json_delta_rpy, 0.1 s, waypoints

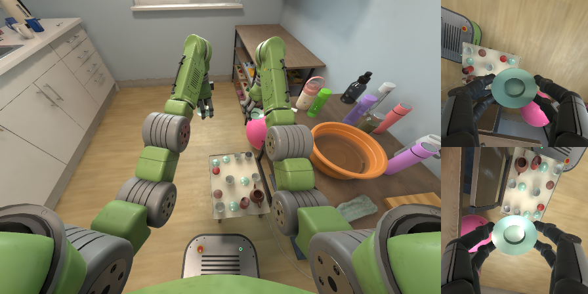R 642 -162 925, 0 -1 -100, -41 91 0, 63, tips 18 -40 147, 18 39 147, -18 39 147, -18 -39 147. L 660 76 924, 0 -1 -100, 94 33 0, 62, tips 18 39 147, 18 -39 147, -18 -39 147, -18 39 147. Base. Head 0 53. Camera 111 2 1381, 59 0 -80, 0 -100 0

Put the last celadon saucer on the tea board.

{"right": {"position": {"x": -0.5, "y": -0.4, "z": 0.5}, "rotation": {"roll": 0.2, "pitch": -0.1, "yaw": 0.0}, "grip": 0.48, "thumb": {"thumb_x": 0.0, "thumb_y": 0.3, "thumb_z": -0.1}, "index": {"index_x": 0.0, "index_y": -0.5, "index_z": -0.1}, "middle": {"middle_x": 0.0, "middle_y": -0.6, "middle_z": -0.1}, "ring": {"ring_x": 0.0, "ring_y": 1.5, "ring_z": 0.0}}, "left": {"position": {"x": -0.5, "y": -0.4, "z": 0.6}, "rotation": {"roll": 0.2, "pitch": 0.0, "yaw": 0.0}, "grip": 0.46, "thumb": {"thumb_x": 0.0, "thumb_y": -1.5, "thumb_z": -0.1}, "index": {"index_x": 0.0, "index_y": 2.1, "index_z": -0.1}, "middle": {"middle_x": 0.0, "middle_y": -0.1, "middle_z": -0.1}, "ring": {"ring_x": 0.0, "ring_y": -0.8, "ring_z": -0.1}}, "base": {"forward": -8.3, "left": -29.2, "turn_left": -5.0}, "head": {"pan": -0.5, "tilt": 0.1}}
